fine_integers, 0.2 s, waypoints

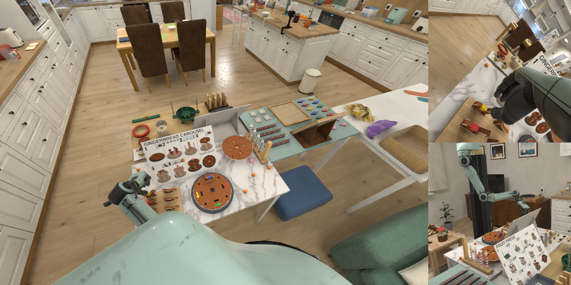R 1 595 131, 17 -6 -98, 34 94 0, 25, tips 20 34 149, 30 78 150, 8 78 150, -14 49 80. Base. Head 54 50. Camera 74 69 976, 38 51 -77, 81 -59 0
52,59465,13095,5037,29174,-430,2502,1969,3409,14879,3031,7831,15006,815,7809,15010,-1368,4863,7958,0,0,0,9380,8733

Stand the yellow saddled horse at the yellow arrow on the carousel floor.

-180,59535,12589,5009,29264,-392,2549,1892,3361,14879,3030,7837,15004,813,7874,15017,-1366,4863,7968,-1,-11,3,9375,8732
